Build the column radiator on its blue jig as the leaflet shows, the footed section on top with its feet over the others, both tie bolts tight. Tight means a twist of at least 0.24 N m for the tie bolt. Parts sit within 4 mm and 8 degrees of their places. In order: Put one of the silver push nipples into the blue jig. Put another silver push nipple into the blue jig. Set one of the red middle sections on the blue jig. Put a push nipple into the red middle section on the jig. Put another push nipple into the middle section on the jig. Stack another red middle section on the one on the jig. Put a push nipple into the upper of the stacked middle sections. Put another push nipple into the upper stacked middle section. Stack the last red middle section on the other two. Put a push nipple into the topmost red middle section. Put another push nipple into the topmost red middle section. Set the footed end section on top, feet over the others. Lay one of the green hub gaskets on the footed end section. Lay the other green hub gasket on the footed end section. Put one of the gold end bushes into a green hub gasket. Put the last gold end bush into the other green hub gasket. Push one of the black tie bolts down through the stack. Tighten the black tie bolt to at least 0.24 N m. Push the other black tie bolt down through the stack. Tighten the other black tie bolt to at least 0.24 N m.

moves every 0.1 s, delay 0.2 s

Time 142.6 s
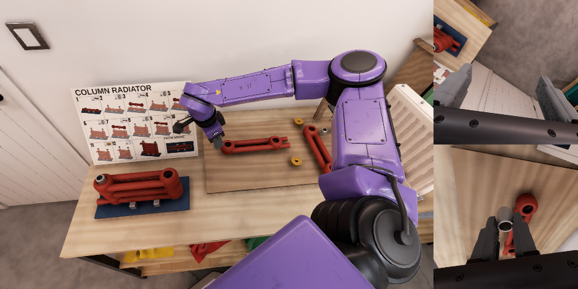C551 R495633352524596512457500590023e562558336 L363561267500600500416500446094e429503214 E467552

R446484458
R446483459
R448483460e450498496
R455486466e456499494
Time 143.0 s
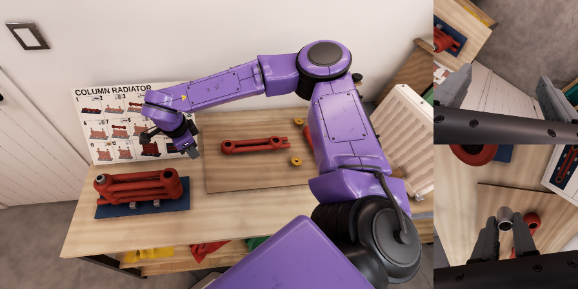C551 R476627338524596512457500590023e545554336 L363561267500600500416500446094e429503214 E467552

R465489473
R479494484
hold
hold
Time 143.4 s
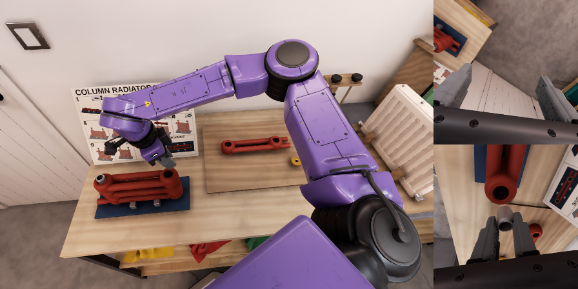C551 R463623328524596512457500590023e531554334 L364561267500600500416500446094e430503215 E467552

hold
hold
R499510499
R498520499
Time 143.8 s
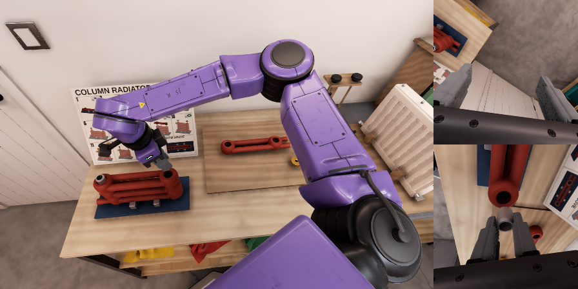C551 R462623327524596512457500590023e530554334 L363561267500600500416500446094e429503214 E467552

R498527499
R499526500500500501500
R500523500
R500519500
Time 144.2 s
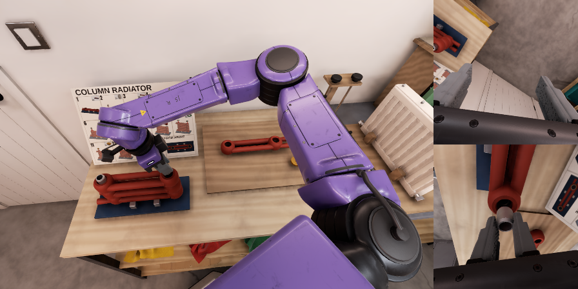C551 R462630327524596512457500590023e529558335 L364561267500600500416500446094e429503214 E467552

R500512500
R500506500500499500517
hold
hold
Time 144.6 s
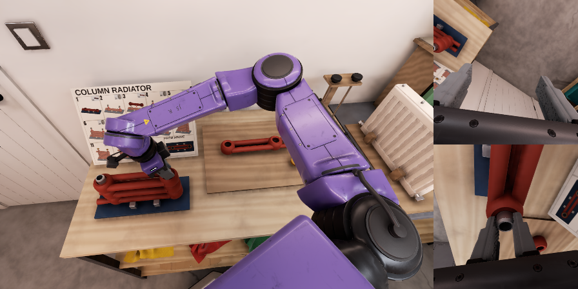C551 R462635327523597511457500590023e529560335 L363561267500600500416500446094e429503214 E467552

hold
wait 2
R500489500500501500500
R501480500500502500500
R503478501500505501500
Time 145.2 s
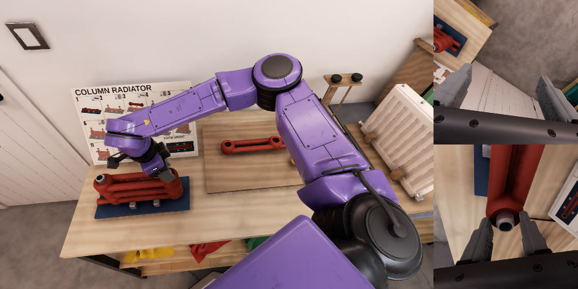C551 R462635327523597512456500590040e529560335 L363561267500600500416500446094e429503214 E467552

R508484502499509502500
R520491507499514502500
R533495513499517503500
R547501520499519503500
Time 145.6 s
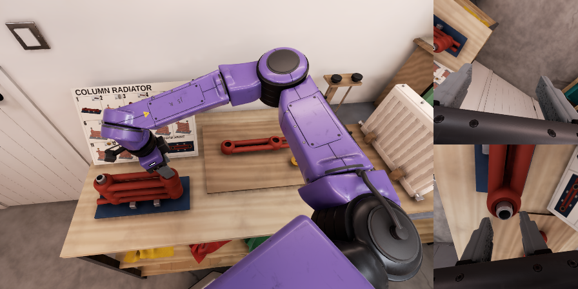C551 R463629328523597510462500593040e533558336 L364561267500600500416500446094e429503215 E467552

R556506524499520504500
R561510526499522504500
R561511525499523504500
R559511524499524504500
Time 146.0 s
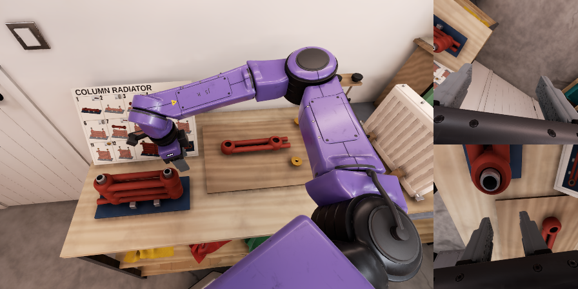C551 R479629334520598504484499599040e554560337 L363561267500600500416500446094e429503214 E467552

R556511523500524504500e562517485
R553511521501524504500
R550510519501524504500
R550510517501523504500
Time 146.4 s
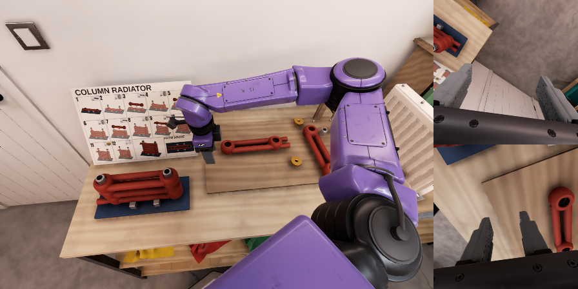C551 R499633342514599498513500599040e576565333 L363561267500600500416500446094e429503214 E467552

R551510516501523503500
R553510516502523503500
R555510515502524503527
R557511513502524503500
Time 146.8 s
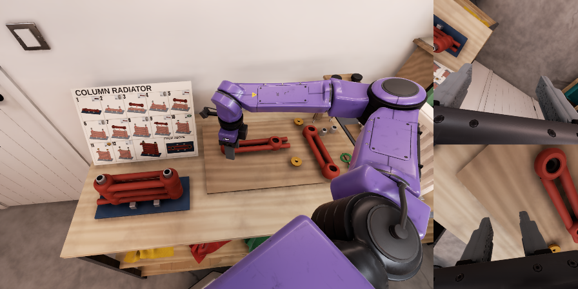C551 R517637348508600496540500592040e593570323 L363561267500600500416500446094e429503214 E467552

R559511512502524503500
R561512512503523503500
R564512511504523503500
R566512510504523503500
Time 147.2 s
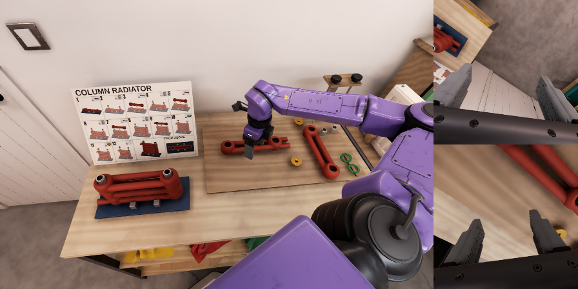C551 R537641353503600497564500577067e607575308 L363561267500600500416500446094e429503214 E467552

R568512509504524502500
R569512508503523502500
R569512508503523501500
R569512507504522501500e511508460
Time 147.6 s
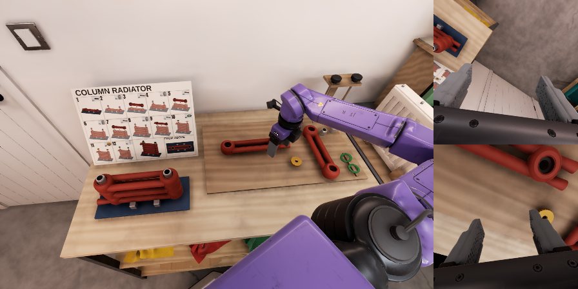C551 R560645357499600501583500556067e615581291 L363561267500600500416500446094e429503215 E467552

R569512506504521501500e508506465
R570513505504521501500e506505468
R568512504504520501500
R559510503503517500500
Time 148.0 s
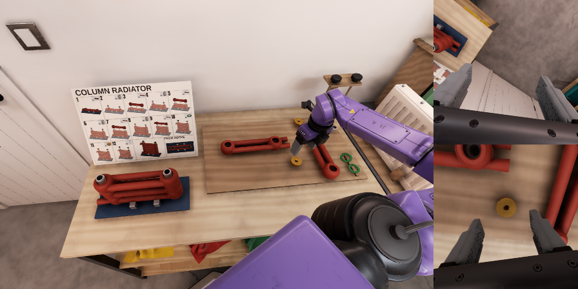C551 R584649359498600506595500532067e618583278 L363561267500600500416500446094e429503214 E467552

R546508501503513500500
R528505501502508499500
hold
hold
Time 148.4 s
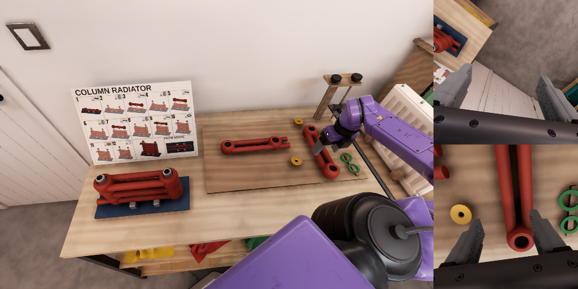C551 R603653359498599510599501513067e619585272 L363561267500600500416500446094e429503214 E467552

hold
R500499500500500500500
R500500501
R499504509
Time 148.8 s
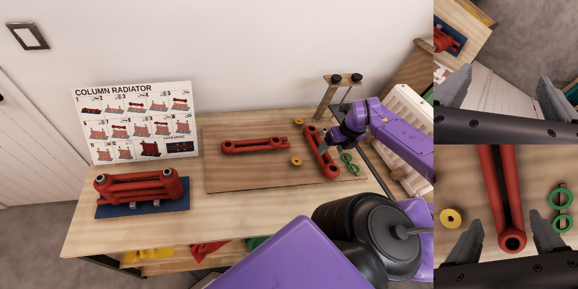C551 R605653359499599511599500511067e619585272 L363561267500600500416500446094e429503214 E467552

R498508518
R497514527
R497519530
R498523524
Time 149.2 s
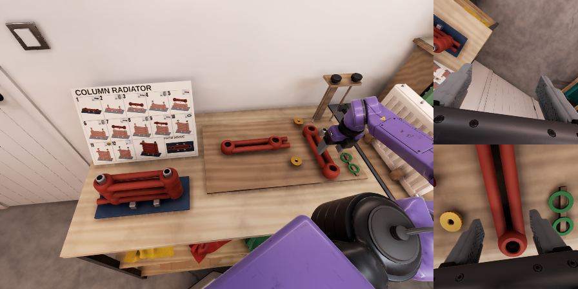C551 R605655363499599510599500511067e618585278 L363561267500600500416500446094e429503215 E467552

R499525515
R500524506
R500522501
R500514500
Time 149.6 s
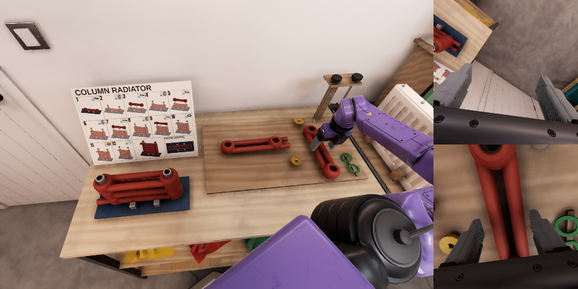C551 R604663371499600510599500511067e616586285 L363561267500600500416500446094e429503214 E467552

hold
hold
R499500500500500500477
hold
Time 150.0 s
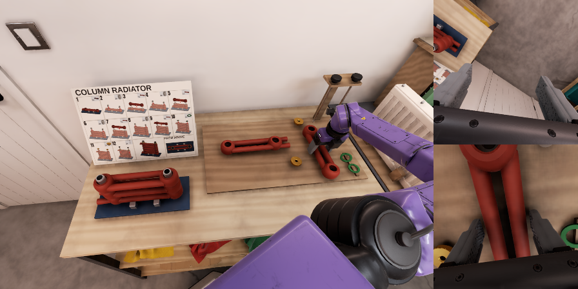C551 R604667371499599510599500511067e616586286 L363561267500600500416500446094e429503214 E467552

hold
hold
hold
hold
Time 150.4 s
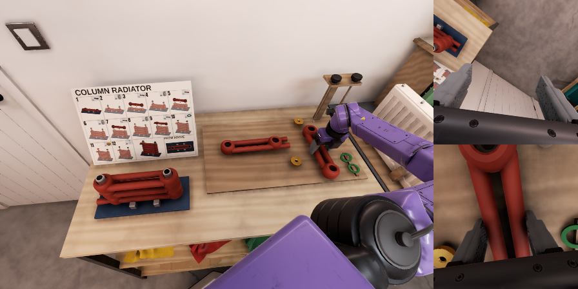C551 R604667371499599510599500511056e616586286 L363561267500600500416500446094e429503214 E467552

R500485499
R500471499
R499460500500497500500
R494457498500494500500
R477459495501489500500
R459461492501486500500
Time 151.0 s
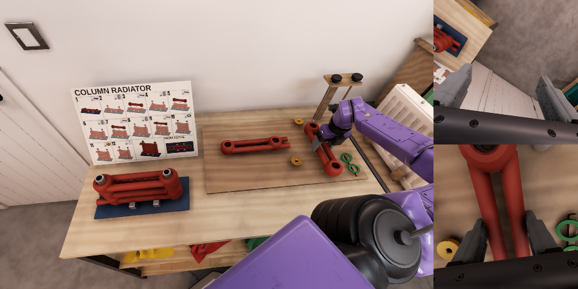C551 R604659370499600510599500512056e617585284 L363561267500600500416500446094e429503214 E467552

R444466489500484500500
R437470487500484500500
R434473486500484500500
R433475486500483500500
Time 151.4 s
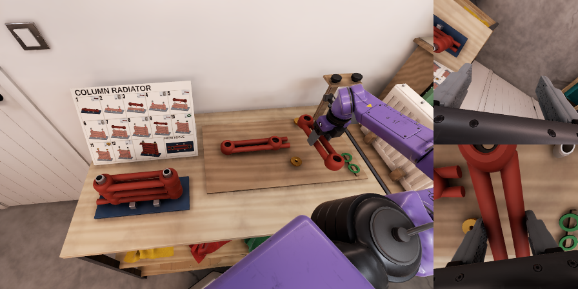C551 R590647368497599510596500528056e617583283 L363561267500600500416500446094e429503214 E467552

R432475486500482500500
R432475486500481500500
R432476485500480501500
R432478484500478501500
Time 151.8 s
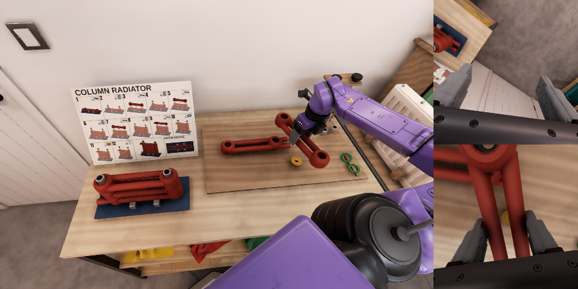C551 R568639364495599509588500547056e616581290 L363561267500600500416500446094e429503214 E467552

R432480483500478501500
R432482482500479500500
R432484481500480500500
R432485481501480500500
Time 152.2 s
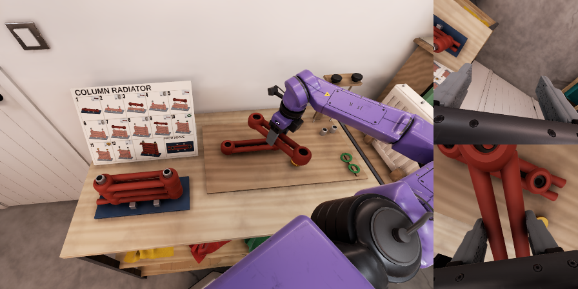C551 R544632358493599507574500568056e611577301 L363561267500600500416500446094e429503214 E467552

R431486480501481501500
R431487479500482501500
R431488478500482501500
R432490479500482500500e453481539
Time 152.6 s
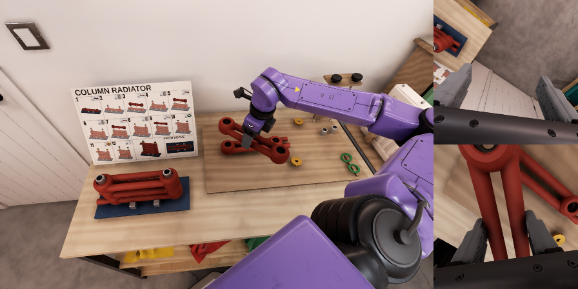C551 R521628352492599506556500583056e600571316 L363561267500600500416500446094e429503214 E467552

R432491478501483500500e448484536
R432492478500484501500
R431492477500484501500
R431493477500484501500
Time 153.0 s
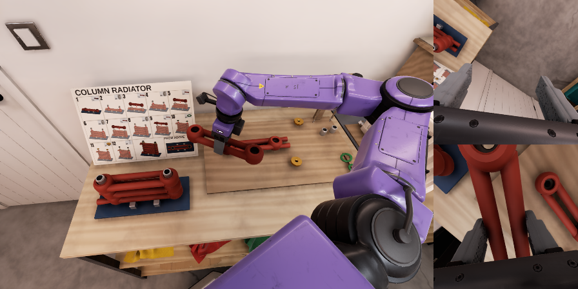C551 R498626345491600504538500592056e582565329 L363561267500600500416500446094e429503214 E467552

R432494476501485501500
R432495476501485501500
R432495476500485501500
R432496476500485501500
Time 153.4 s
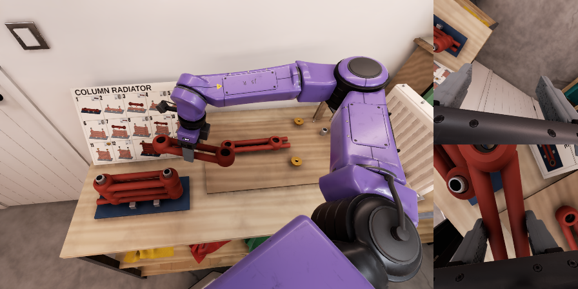C551 R474624337491600502521500598056e560561336 L364561267500600500416500446094e429503214 E467552

R432496476500485501500
R434497476500485502500e436504494
R443497479500486502500
R455497483500489502500
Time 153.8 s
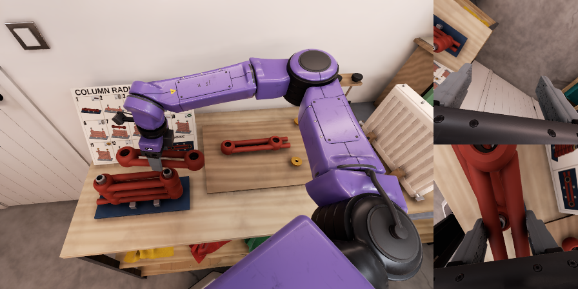C551 R451624329491600500503500600056e537560336 L364561267500600500416500446094e429503214 E467552

R473497490501493501500
hold
hold
hold
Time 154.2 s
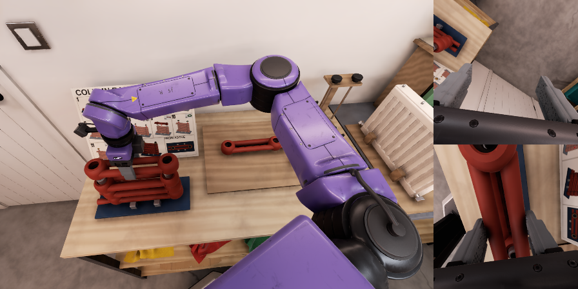C551 R437624324490600499490500599056e525561334 L364561267500600500416500446094e430503214 E467552

hold
R499505499
R497513499
R497518499
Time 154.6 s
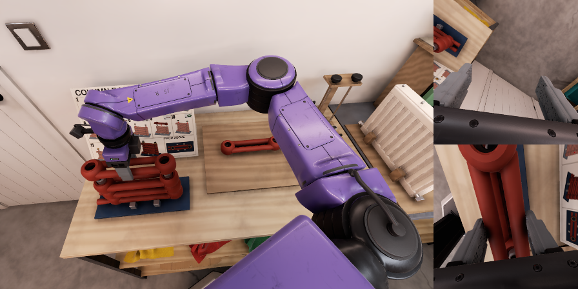C551 R436624324490599499490500599056e525561334 L363561267500600500416500446094e429503214 E467552

R499517500
R501515500
R501514500
R501508499
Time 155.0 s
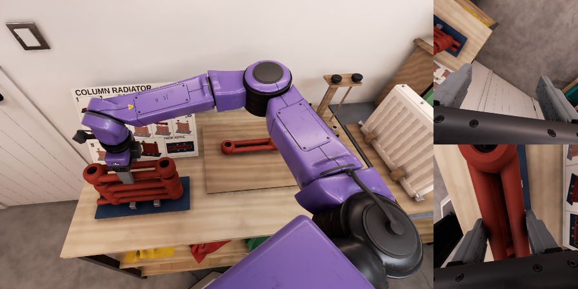C551 R436630324490599499490500599056e524565334 L364561267500600500416500446094e429503214 E467552

hold
hold
hold
hold
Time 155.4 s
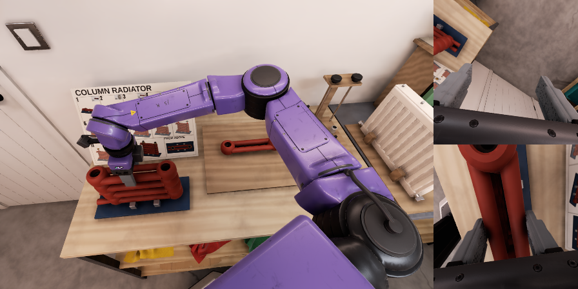C551 R436633324490599499490500599056e524566334 L363561267500600500416500446094e429503214 E467552

R500501499500500500515
R500500500500500500511
R500499500
hold
hold
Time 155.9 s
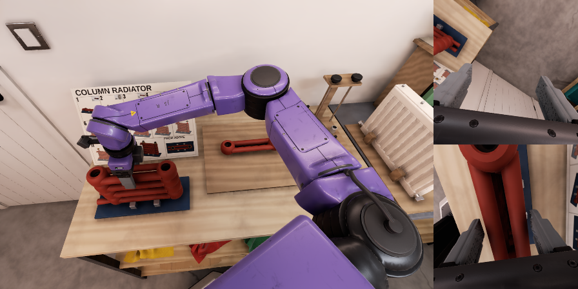C551 R436633324490599499490500599067e524566334 L363561267500600500416500446094e429503215 E467552

hold
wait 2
R500486500
R501473500
R505464501500497499500
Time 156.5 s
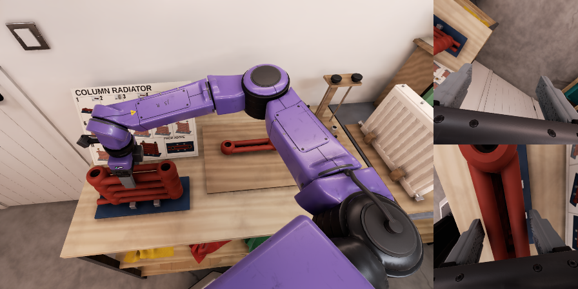C551 R436632324490599499490500599067e524565334 L363561267500600500416500446094e429503214 E467552

R512468504500495497500
R527475511501492496500
R543483519501490495500
R557491526501489494500
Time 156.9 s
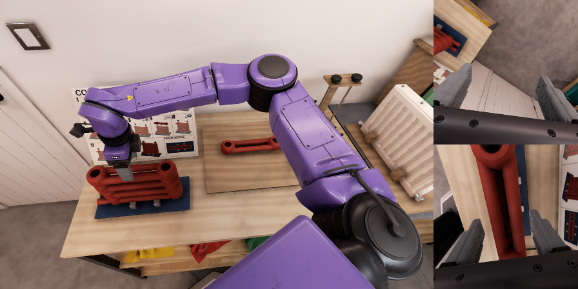C551 R439621325492600499485500599067e527559335 L364561267500600500416500446094e429503215 E467552

R564496528501489494500
R566499529501489494500
R566500528501489494500
R566500528502488493500
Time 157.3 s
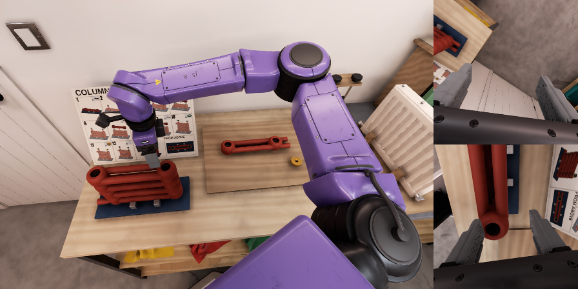C551 R459619334498600500472499596067e544555336 L363561267500600500416500446094e429503214 E467552

R566500528502488493500
R566501529503487493500
R566502530503487492500
R566504530504486492500e547505487
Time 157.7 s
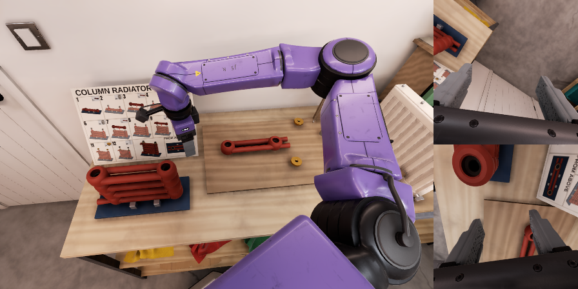C551 R482619344505600502459500591067e563553335 L363561267500600500416500446094e429503215 E467552

R566506529504486492500
R566508528504486493500
R566509528504487493473
R566511527504487494500
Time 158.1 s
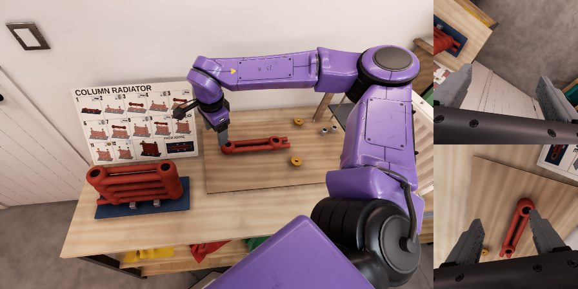C551 R505620354511599508444499583067e579555329 L363561267500600500416500446094e429503214 E467552

R565512527504487494500
R565514526505488494500
R565515527505488494500
R565517526505488494500
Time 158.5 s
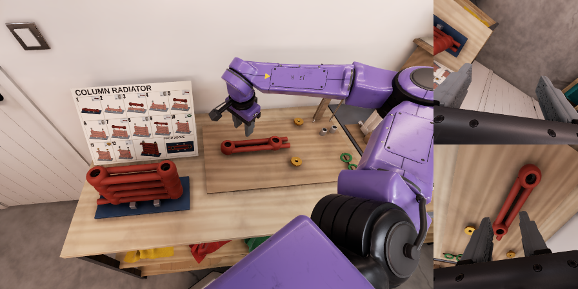C551 R527624363515598515432500573040e595562320 L363561267500600500416500446094e429503214 E467552

R564517526505488495500
R564518525505489495500
R564519526505490495500
R564521525505490495500
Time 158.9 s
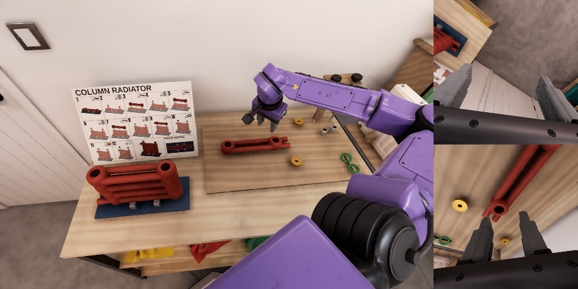C551 R549630372517596523422499563040e606576309 L363561267500600500416500446094e429503214 E467552

R564521525505490496500
R564522524505489496500
R564522524505490496500
R563523524505490496500
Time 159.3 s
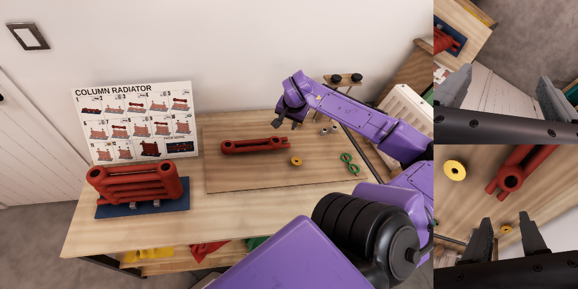C551 R570637380518594530415499553040e612588297 L363561267500600500416500446094e429503214 E467552

R563523524506490497500
R563524524506490497500
R563525523506489497500
R563525523506489497500
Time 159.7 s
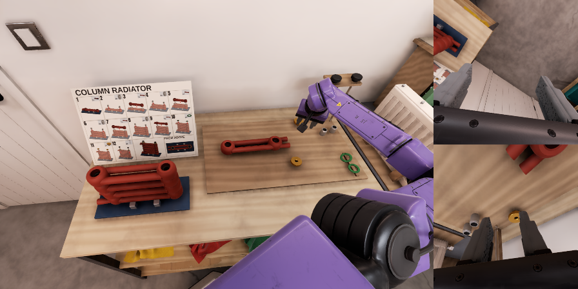C551 R591645388516591538409499542040e613593290 L363561267500600500416500446094e429503214 E467552

R561524522506489497500e501501497
R552520519506490498500e502492502
R541515516505492498500e502489504
R525508510
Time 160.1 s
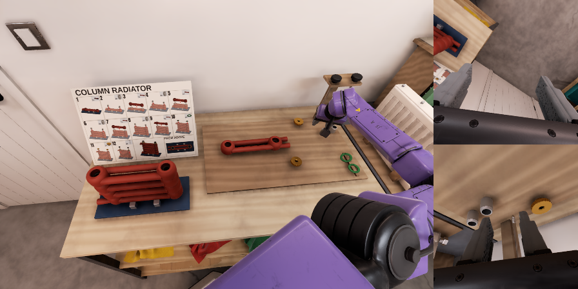C551 R612653396513588545404500529040e613594288 L363561267500600500416500446094e429503214 E467552

R513503505502498499500
R504500501
hold
hold
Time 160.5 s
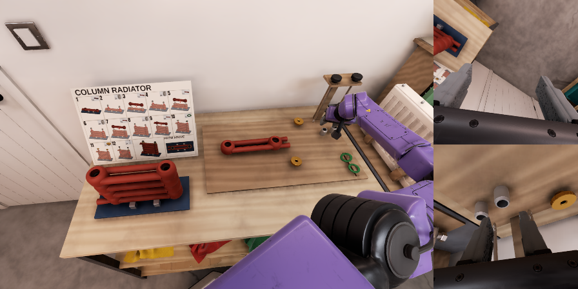C551 R618655398512587548403500525040e614592289 L363561267500600500416500446094e429503214 E467552

R500510500e500497502
R501520499e500494504
R501527499
R501525500
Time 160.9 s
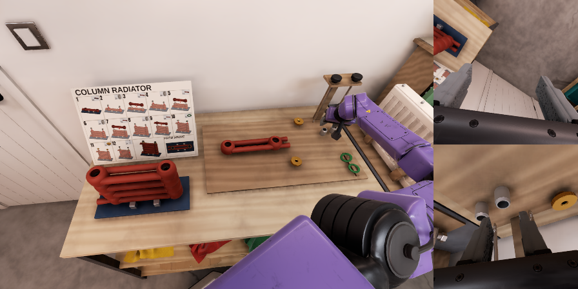C551 R618658398512587548403500525040e614592290 L363561267500600500416500446094e429503215 E467552

R500517500
hold
hold
R500499499501500500473
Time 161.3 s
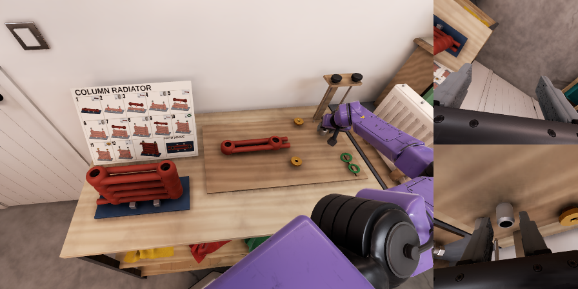C551 R618665398512587548403500525040e613591292 L363561267500600500416500446094e429503214 E467552

hold
hold
R500500500
hold
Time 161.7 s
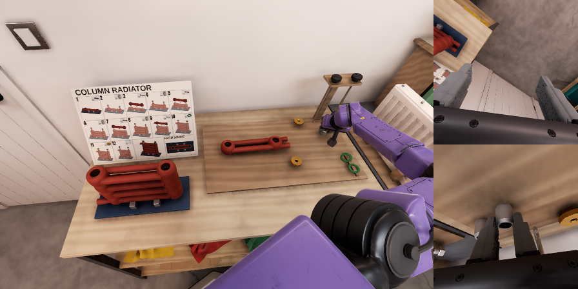C551 R618665398512586549403500525024e613592291 L363561267500600500416500446094e429503214 E467552

hold
R500487500
R498475499
R485465496500499500500
R469464492500498500500
R451467489500497500500
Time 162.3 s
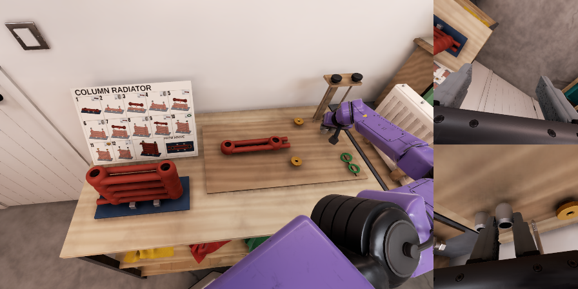C551 R617658397512586549403499525024e614591289 L363561267500600500416500446094e429503214 E467552

R441471487500497500500
R434476486500497500500
R433478486500497500500
R432479485499497500500
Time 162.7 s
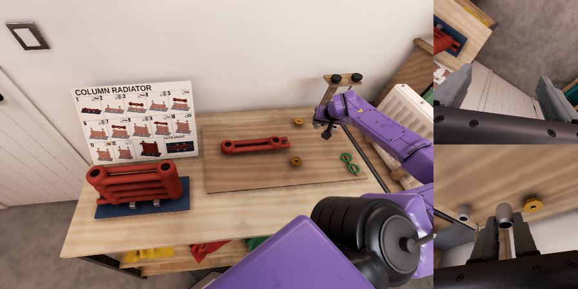C551 R599648394511586550402500522024e616589286 L363561267500600500416500446094e429503215 E467552

R432479485499496500500
R431478485
R431478484500496501500
R431479484500496501500
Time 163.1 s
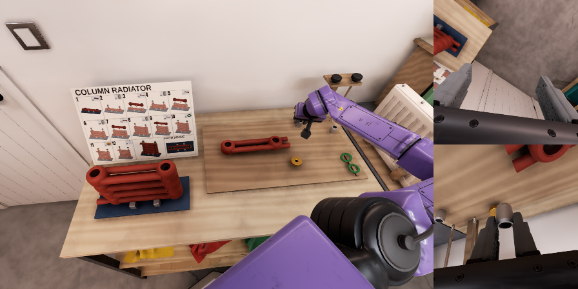C551 R576641389509586550402500518024e615585290 L363561267500600500416500446094e429503214 E467552

R432480483500496500500
R433481482500496500500
R433481481500496500500
R433483479
